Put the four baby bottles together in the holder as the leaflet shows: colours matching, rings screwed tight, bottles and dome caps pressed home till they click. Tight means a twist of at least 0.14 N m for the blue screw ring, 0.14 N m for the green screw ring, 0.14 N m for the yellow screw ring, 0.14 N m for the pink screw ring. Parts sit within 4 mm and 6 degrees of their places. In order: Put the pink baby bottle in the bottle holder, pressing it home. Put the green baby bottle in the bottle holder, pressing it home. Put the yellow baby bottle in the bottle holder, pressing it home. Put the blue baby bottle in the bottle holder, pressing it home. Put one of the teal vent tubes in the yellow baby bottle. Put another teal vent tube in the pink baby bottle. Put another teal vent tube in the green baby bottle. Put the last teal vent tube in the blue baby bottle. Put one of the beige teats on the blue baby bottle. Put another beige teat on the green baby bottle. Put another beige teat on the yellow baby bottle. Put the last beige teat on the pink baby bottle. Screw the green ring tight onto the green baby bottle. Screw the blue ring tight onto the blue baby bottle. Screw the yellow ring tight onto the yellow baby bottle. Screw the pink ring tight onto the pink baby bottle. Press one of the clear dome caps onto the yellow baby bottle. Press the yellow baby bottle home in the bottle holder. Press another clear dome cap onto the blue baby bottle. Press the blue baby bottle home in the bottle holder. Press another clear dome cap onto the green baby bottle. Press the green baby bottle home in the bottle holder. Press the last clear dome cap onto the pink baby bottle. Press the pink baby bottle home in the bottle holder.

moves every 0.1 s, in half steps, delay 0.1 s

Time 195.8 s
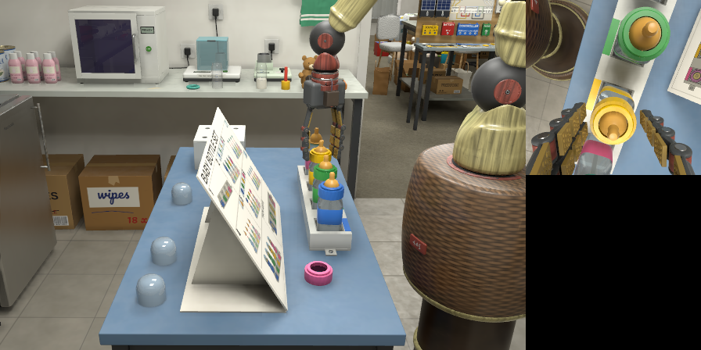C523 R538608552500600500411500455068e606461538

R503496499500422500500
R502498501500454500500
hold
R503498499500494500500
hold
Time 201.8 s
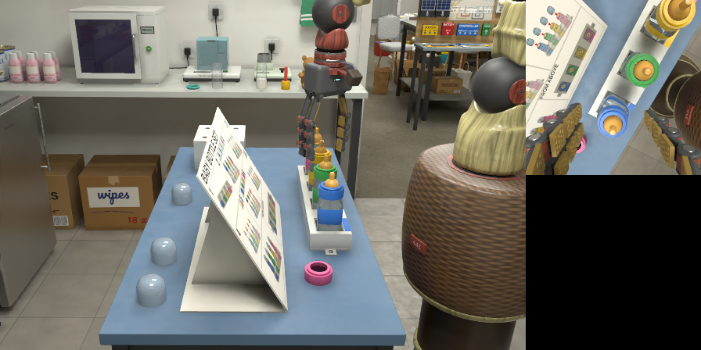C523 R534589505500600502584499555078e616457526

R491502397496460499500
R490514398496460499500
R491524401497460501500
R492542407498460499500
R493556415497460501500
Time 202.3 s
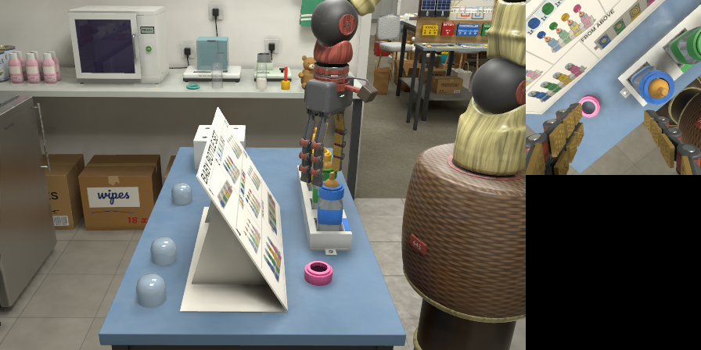C523 R532593480500600501560499580078e607459518

R495574431497460501500
R496584446497460501500
R500590466497462501500
R499586480497466501500
R500570493497476501500
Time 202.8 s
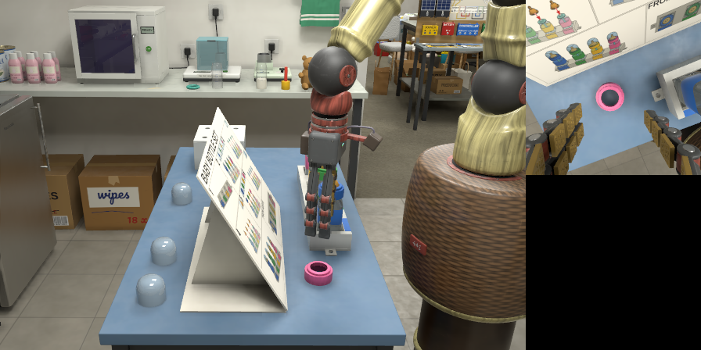C523 R530612465500600501531499595078e594468505

R501550498497486501500
R501526503499494502500
R502508504499498502500
hold
hold
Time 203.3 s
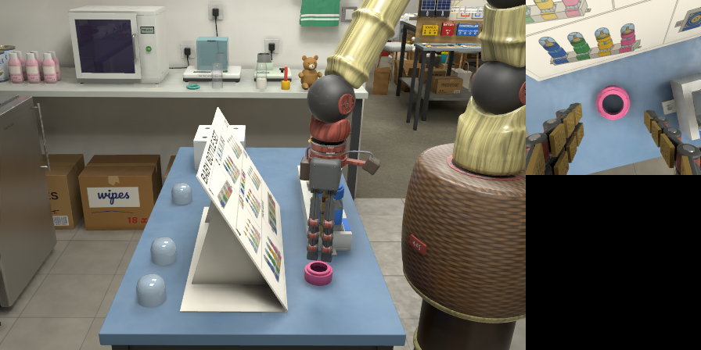C523 R531621464500600500522499598078e588473501

hold
hold
hold
R499496504
hold
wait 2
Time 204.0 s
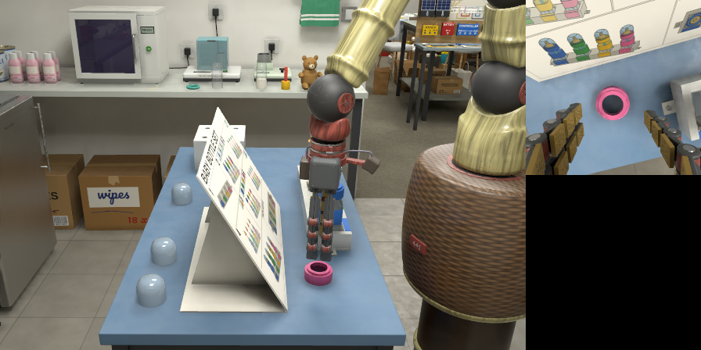C523 R530621464500600500522500598078e588473501

R499518502
R496540502
R498560503
R499564502500500500464
R503554502
R502536501
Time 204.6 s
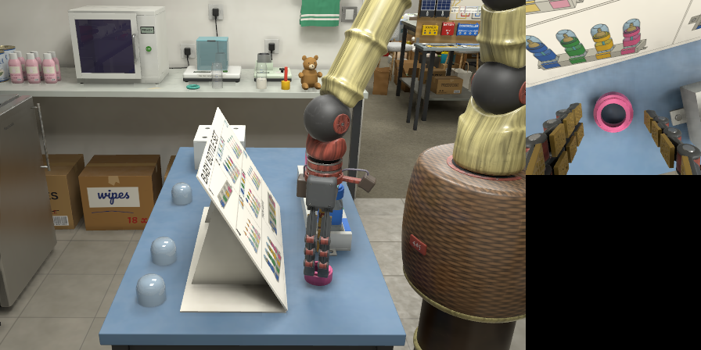C523 R529632464501600501522499598078e582479498

R502514504
R502502504
hold
hold
hold
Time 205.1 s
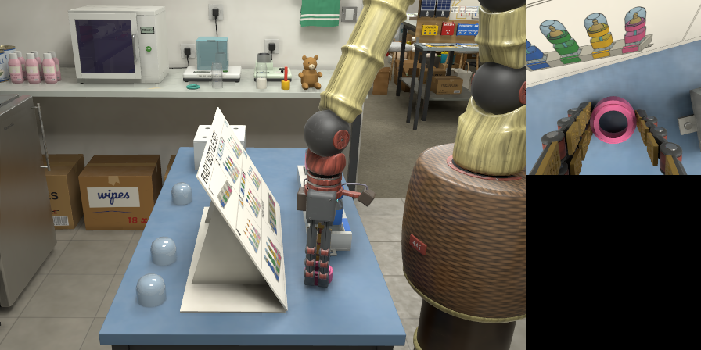C523 R530637464500600500522500598055e580482496

hold
hold
R501476503500498500500
R501452503500496500500
R501418506499488502500
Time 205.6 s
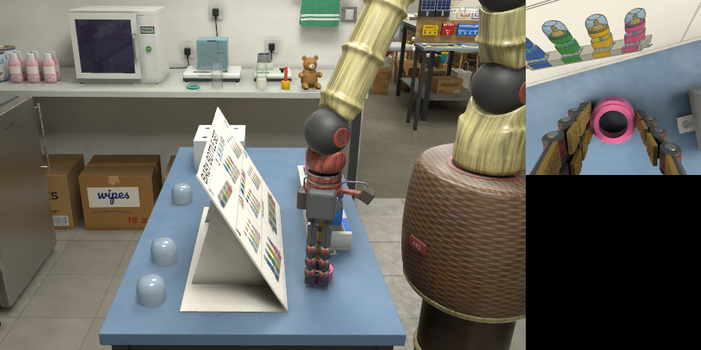C523 R529635464500600500521500598054e581481496

R504400512500478500500
R502384521500470500500
R503384531501468498500
R502388546501466498500
R504396561501466498500
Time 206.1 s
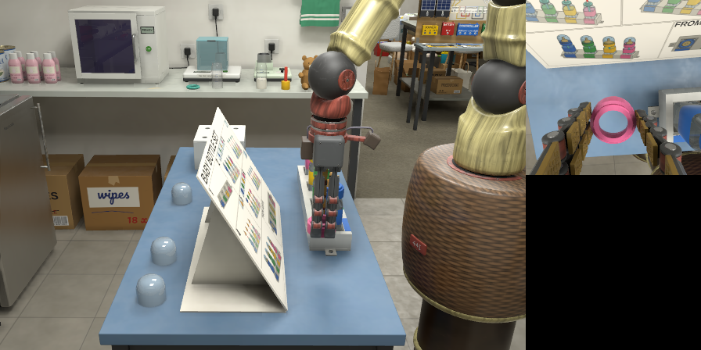C523 R530610468499600500500500600054e594468506

R505406577501466498500
R505418591501466498500
R507436605503466499500
R507452612503466499500
R510468619503466499500
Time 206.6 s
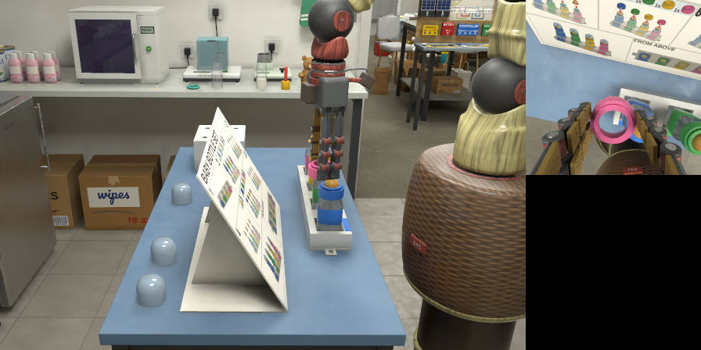C523 R532590489500600499470501596054e609459520

R509480621503466499500
R509488623503466499500
R509492623504466501500
R509490623504466501500
R511492624504466501500
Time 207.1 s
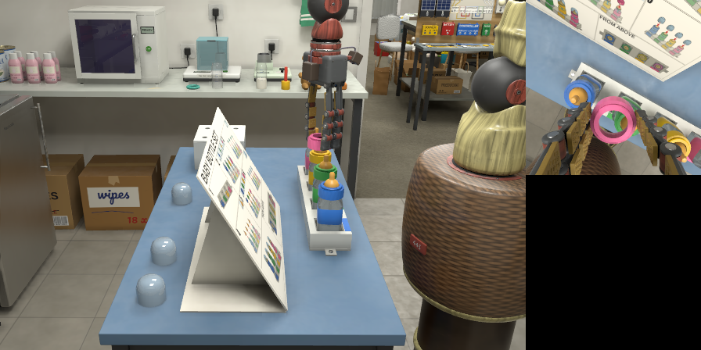C523 R533586518500600499444501583054e618456529

R511492624503466499500
R511494624503466499500
R511494624503466499500
R509496623504466501500
R512500623504466501500
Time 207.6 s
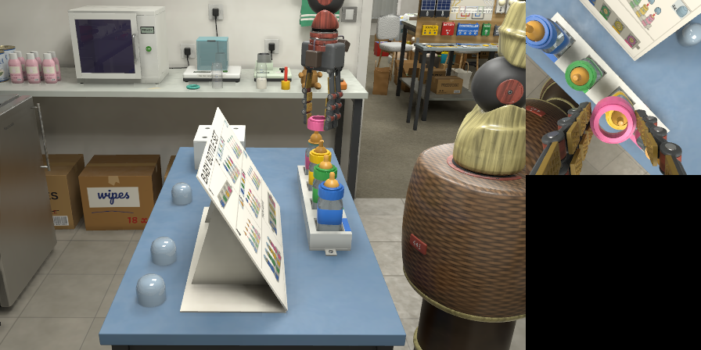C523 R536584548500600498422501563054e620456533

R512504620504466501500
R511512614503468499500
R510522602503470499500
R507530573503480499500
R505530542504488501500
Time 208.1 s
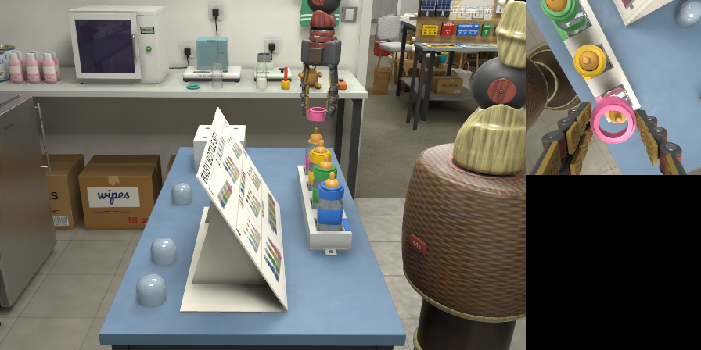C523 R538588575500600498408501539054e615457540

R505520518
hold
hold
hold
hold
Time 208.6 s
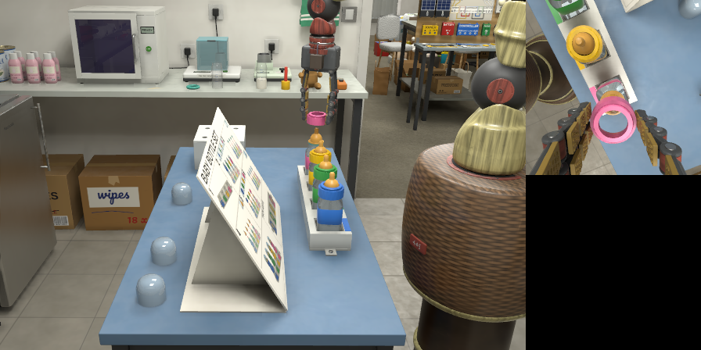C523 R538591579500600500407500537054e612458542

hold
hold
R503498495
hold
hold
hold
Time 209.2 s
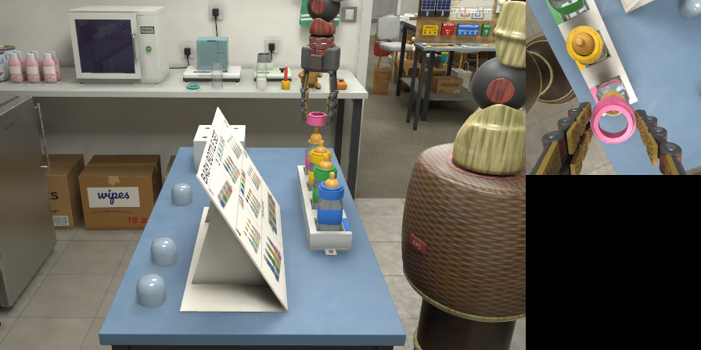C523 R538592578500600500407500537054e612458542

R503512499
R503530499
R504550498
R504554498
R503544499
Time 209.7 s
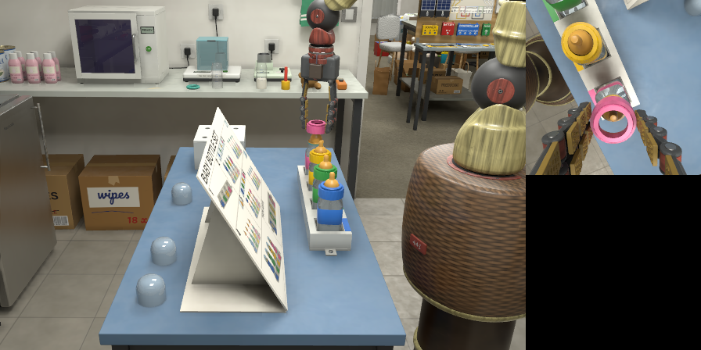C523 R538599578500600500407500537054e609460544

R503528499
R503516499
R504512498
R504510498
R501508498
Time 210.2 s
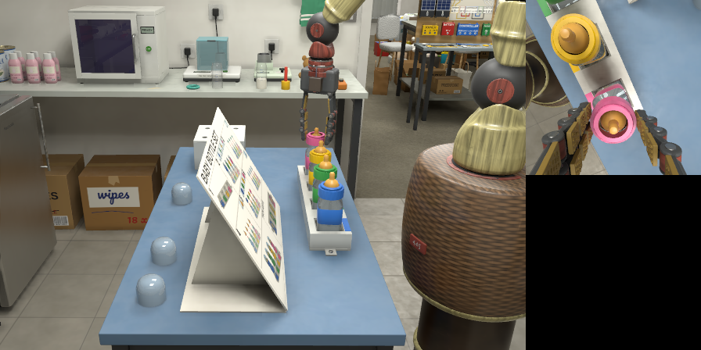C523 R538606578500600500407500537054e604462546

R501504498
hold
hold
R503500499500524500500
R502502501500554500500
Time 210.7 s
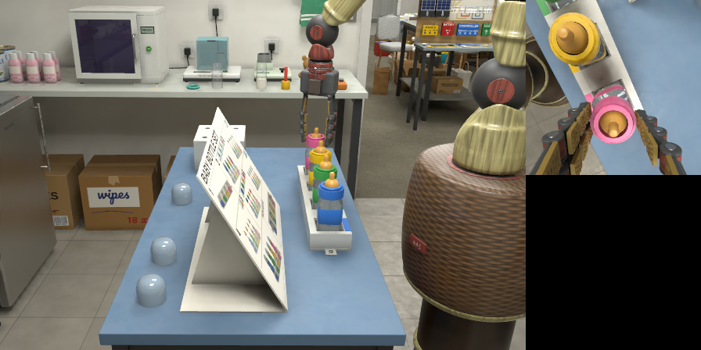C523 R538607578500600500407500537054e603463547

R502502501499586502500
R503502499499604502500
R503502499500614500500
R503502499500618500500
R503502499500620500500
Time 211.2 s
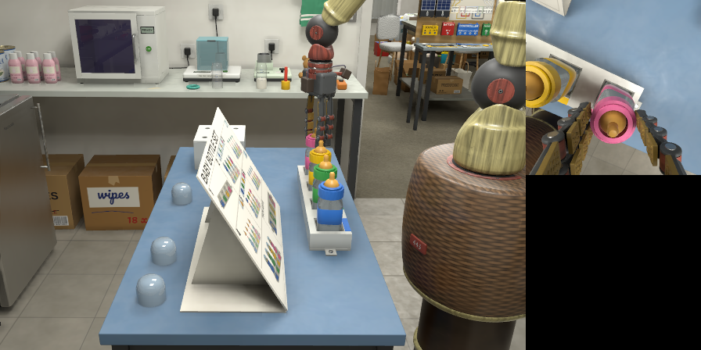C523 R538607579500600500462500593054e603463547

R503502499499618502500
R503502499499618502500
R503502499499618502500
R503502499500618500500
R503502499499618502500
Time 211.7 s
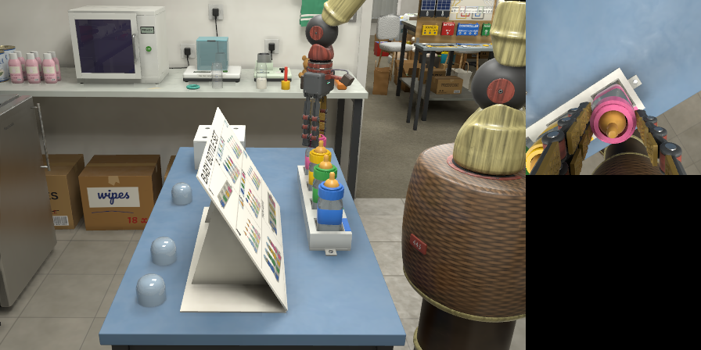C523 R538607579500600500559500581054e603463547

R503502499499620502500
R503502499499620502500
R503502499499618502500
R504502498499618502500
R504502498499618502500
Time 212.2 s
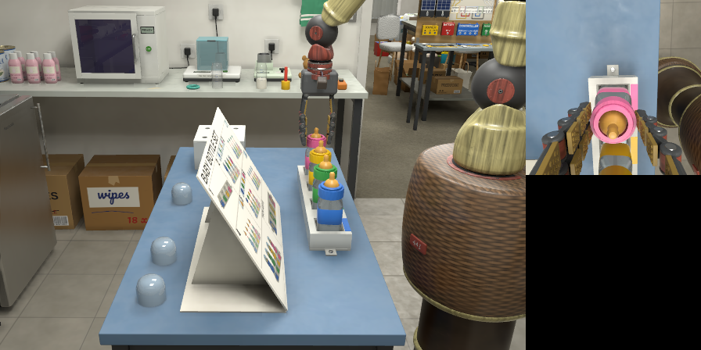C523 R538607579500600500600499493054e603463547

R501502498502618501500
R501502498500618500500
R503502499499618502500
R503502499501618503500
R501502498502614501513
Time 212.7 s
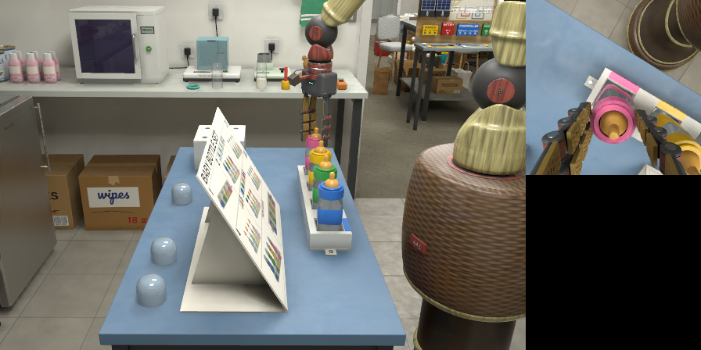C523 R538607579501600500546499411054e603463547

R501502498500584500500
R503502499499548502500
R503502499501520503500
R503500499502508501500
hold
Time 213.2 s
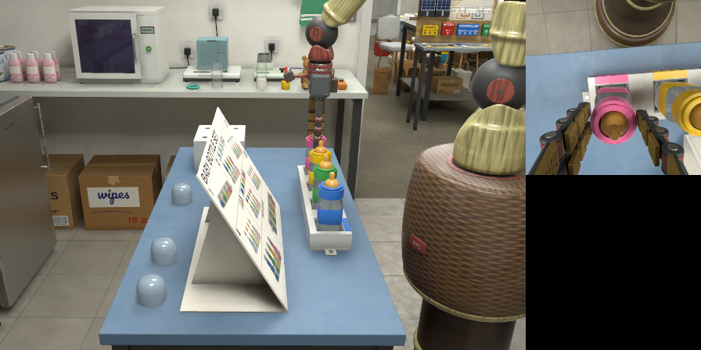C523 R538608579500600500497500400061e603463547

R503494499500498500500
R504494498500486500500
R503494499500472500500
R503496499500454500500
R503498499500440500500
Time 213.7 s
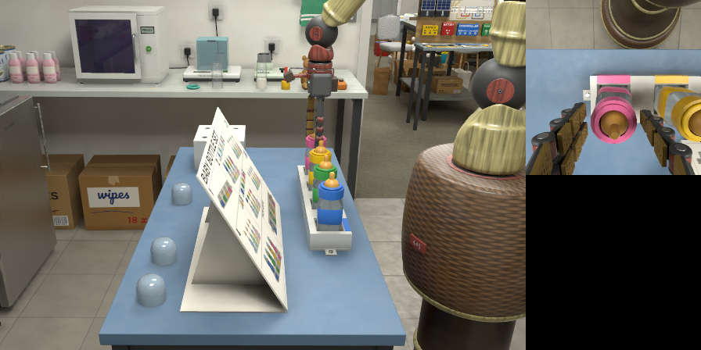C523 R538608579501600500509500400068e603463547

R501498498500420500500
R501496498500402500500
R503496499500392500500
R503496499500392500500
R504496498500392500500
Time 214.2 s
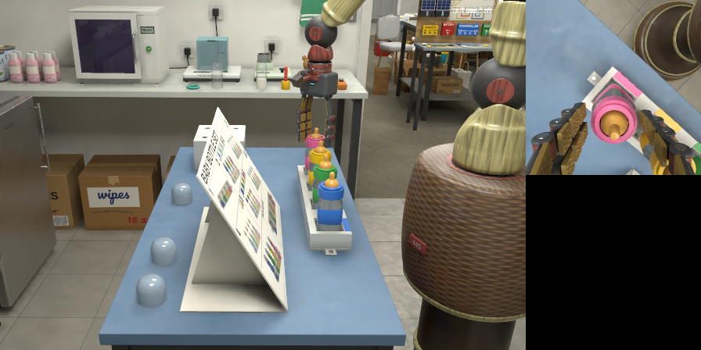C523 R538608579501600500576500435068e603463547

R504496498500392500500
R503498499500390500500
R503498499500390500500
R503498499500392500500
R503496499500392500500
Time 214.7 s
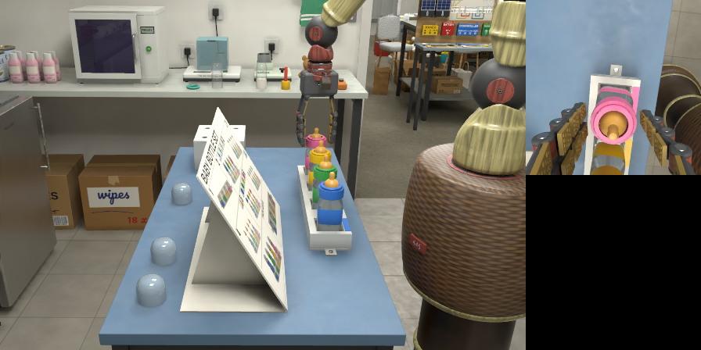C523 R538608579501600500597499524068e603463547

R503496499500392500500
R503496499500390500500
R503498499500390500500
R501498498500392500500
R501498498500392500500
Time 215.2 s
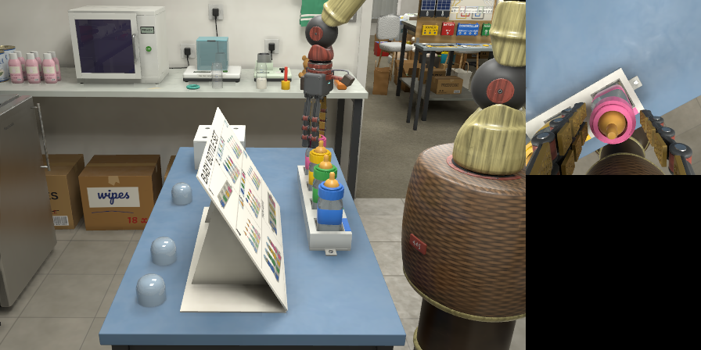C523 R538608579500600500537500593068e603463547

R503496499502392501500
R504496498502390501500
R504496498500390500500
R504496498500392500500
R502498501500392500500
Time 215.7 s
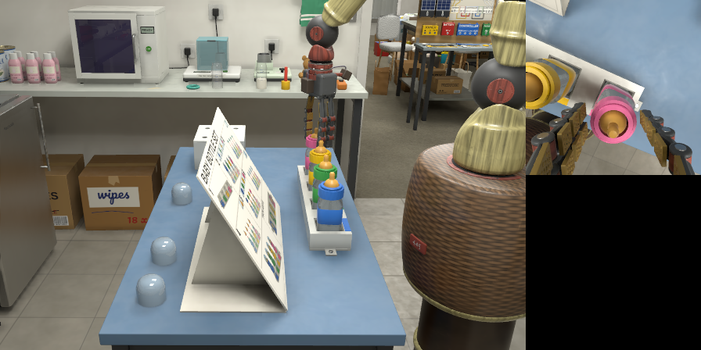C523 R538608578500600500446500584068e603463547

R503498499500392500500
R501498498500390500500
R501496498502390501500
R503496499502396501474
R504496498500424500500
